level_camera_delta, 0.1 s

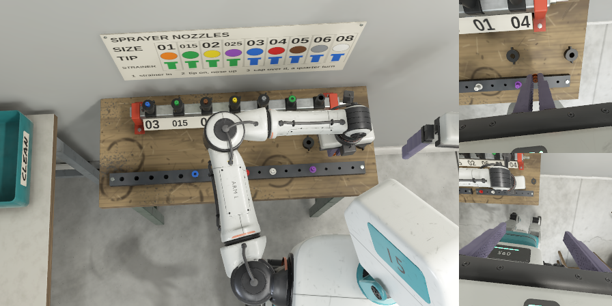R 394 905 230, 0 100 0, 100 0 -6, 128. L 274 1317 343, 0 100 0, 99 0 13, 11. Base. Camera 1399, -1 97 25, 100 1 0

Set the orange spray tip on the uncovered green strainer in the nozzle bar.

R500500500 L470476540500500500497 B500500500
